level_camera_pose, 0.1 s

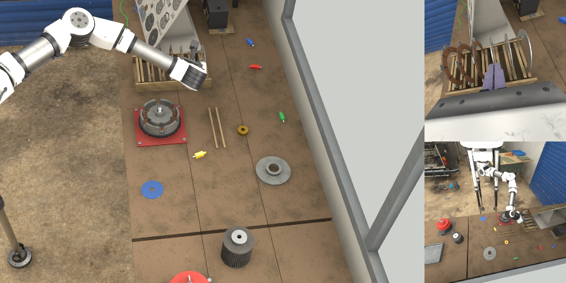R -6 1380 1439, -13 56 81, 99 0 16, 1. Base. Camera 2274, 5 78 63, 100 -6 0
R498845610487556581599500516001 B500500500

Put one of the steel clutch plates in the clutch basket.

R498840610487556582599501516000
